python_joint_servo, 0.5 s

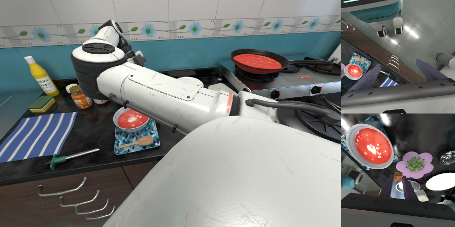R joints 97 -13 96 57 55 102 -66, 465 -428 116, -47 -17 -87, 33 -94 1, 31. L joints 136 26 -97 93 -48 101 -111, 372 90 321, 0 0 -100, 0 100 0, 128. Torso joints 331. Camera 118 -68 456, 42 -60 -68, -82 -57 0
right.servo_j([1.690, -0.224, 1.683, 0.994, 0.954, 1.788, -1.144])
right.gripper.move(0.031)
left.servo_j([2.374, 0.445, -1.699, 1.622, -0.835, 1.757, -1.940])
left.gripper.move(0.128)
torso.move(0.331)

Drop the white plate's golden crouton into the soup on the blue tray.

right.servo_j([1.772, -0.275, 1.958, 0.903, 0.911, 1.864, -0.634])
right.gripper.move(0.029)
left.servo_j([2.373, 0.444, -1.699, 1.621, -0.835, 1.756, -1.939])
